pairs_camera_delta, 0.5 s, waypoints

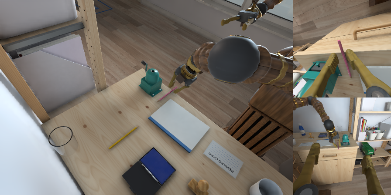R 426 -359 819, -81 50 -32, -56 -48 67, 100. L 131 -48 794, -34 47 81, 63 75 -17, 20. Camera 596, 8 -64 -77

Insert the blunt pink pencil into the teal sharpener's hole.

R: position x=+0 y=+0 z=+0 rotation rx=+0.0 ry=+0.1 rz=+0.1 | L: position x=+12 y=-4 z=+8 rotation rx=+8.0 ry=-0.2 rz=+2.0
